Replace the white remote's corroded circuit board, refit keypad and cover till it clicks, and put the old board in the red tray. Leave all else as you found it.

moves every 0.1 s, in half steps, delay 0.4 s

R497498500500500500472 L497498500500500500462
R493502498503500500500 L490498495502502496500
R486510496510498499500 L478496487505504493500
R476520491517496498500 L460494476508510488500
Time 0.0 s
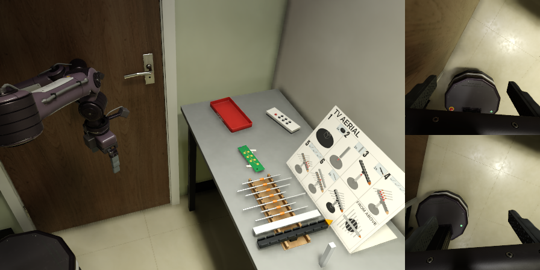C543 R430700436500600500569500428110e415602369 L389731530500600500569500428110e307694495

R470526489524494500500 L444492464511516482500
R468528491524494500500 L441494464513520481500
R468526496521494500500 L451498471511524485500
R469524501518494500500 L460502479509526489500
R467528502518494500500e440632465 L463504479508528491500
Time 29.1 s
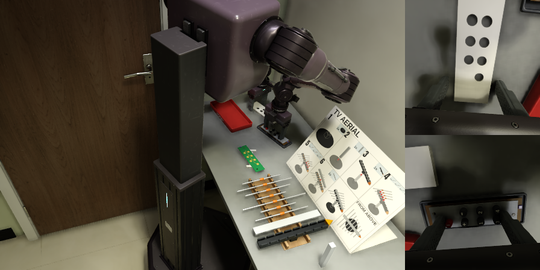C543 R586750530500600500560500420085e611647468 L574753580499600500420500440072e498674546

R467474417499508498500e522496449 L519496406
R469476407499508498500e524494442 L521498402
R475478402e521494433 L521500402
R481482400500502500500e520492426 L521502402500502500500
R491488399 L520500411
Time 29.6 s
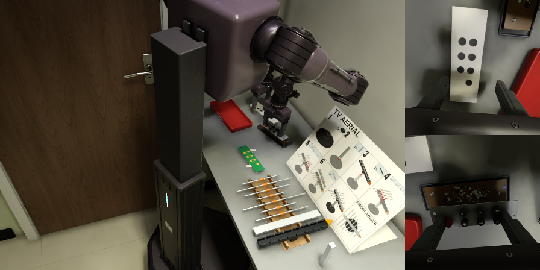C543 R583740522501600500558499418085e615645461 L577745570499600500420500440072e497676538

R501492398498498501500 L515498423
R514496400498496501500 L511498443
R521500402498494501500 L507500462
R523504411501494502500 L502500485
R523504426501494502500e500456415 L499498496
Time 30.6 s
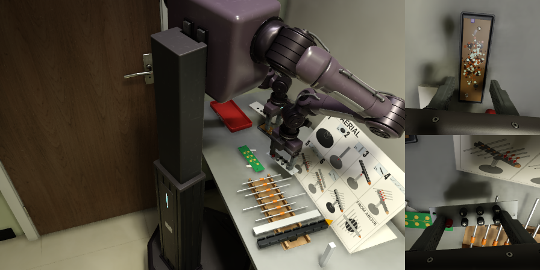C543 R583735470500600500559500419085e623633415 L585745535499600501420500440054e498677531

R497498500
hold
hold
L497500503
R496500501
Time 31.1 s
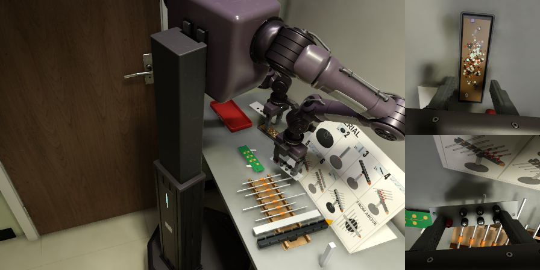C543 R585736466500600500560500420085e622630410 L585745535499600501420500440054e498677531

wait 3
L497506500499500498500
L499518498
L497526500
L497526500
L497524500
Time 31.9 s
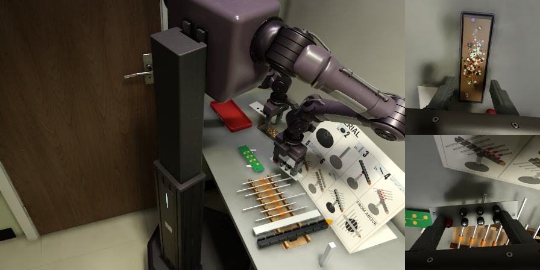C543 R585736466500600500560500420085e622631410 L585745535499600501420500440054e498677531

L497518500
L497510500
hold
hold
L498498501499498498483
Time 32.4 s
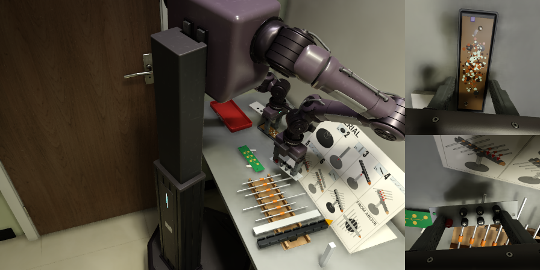C543 R585736466500600500560500420085e622631410 L585751535500600500420500441054e499676534

hold
hold
hold
L497498500
hold
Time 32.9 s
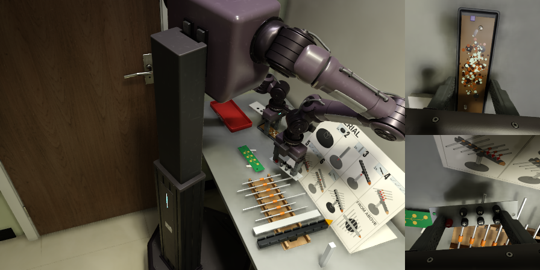C543 R585736466500600500560500420085e622631410 L585753535500600500420500440054e499676534

hold
hold
L497484500
L497468500
L494458500
L484460500500502500500
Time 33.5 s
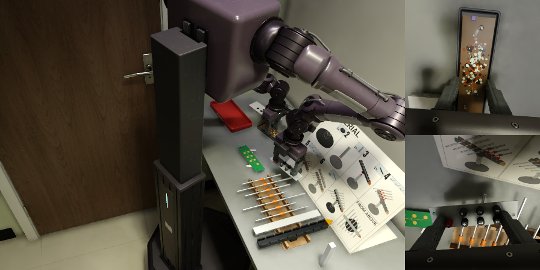C543 R585736466500600500560500420085e622631410 L585753535500600499420500440041e499676534

L461470510501506502500
L437484516501510502500
L415494521500514500500
L401498523500516500500
L399500524500516500500
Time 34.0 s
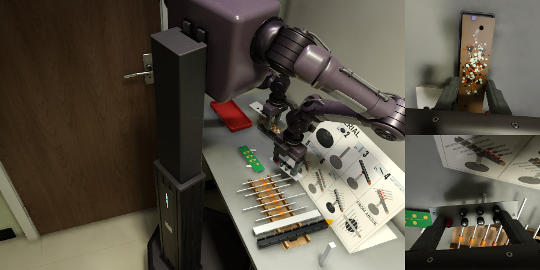C543 R585736466500600500560500420085e622631410 L584745535501600499420500440041e496677531

L409500521500514500500
L434500515500512500500
L458500510
L478500506
R498498501 L493500501500502500500
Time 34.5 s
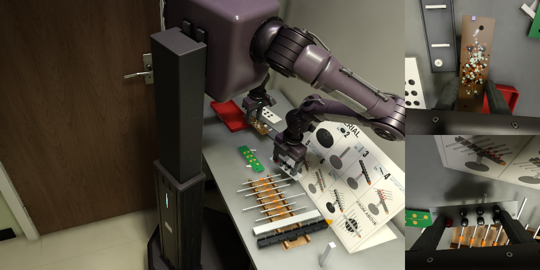C543 R584736466500600500560500420085e622631410 L561743540501600500413500451041e477677526

hold
L499500498500500500500
L496500501
L492500512
L486500526
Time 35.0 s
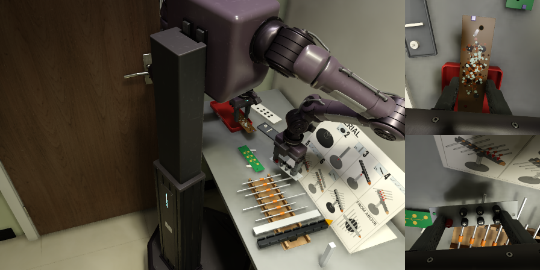C543 R585736466500600500560500420085e622631410 L551743543501600500410500456041e469676524

L477500544
L469500559
L463502570501500502500
L462502575
L467510566
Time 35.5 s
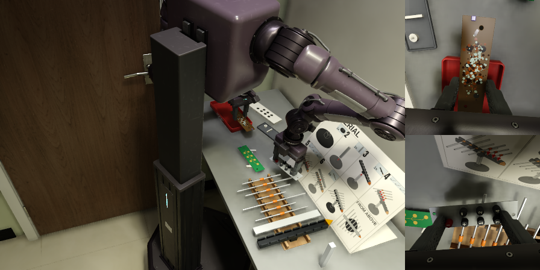C543 R585736466500600500560500420085e622631410 L549743547500600500410500456041e468676524

L476520548e500500516
L487530527e490496528
L494538508500500500500e482494540
L496536501
L496528501500500500513
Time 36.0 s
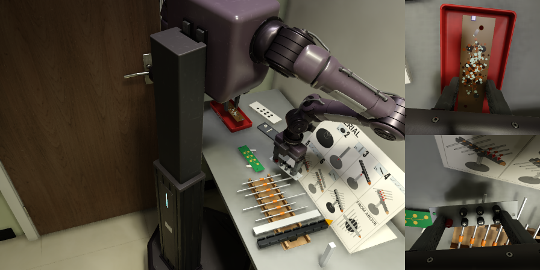C543 R585736466500600500560500420085e622631410 L540745565500600500410500456041e470676523

L497516500
hold
hold
hold
hold
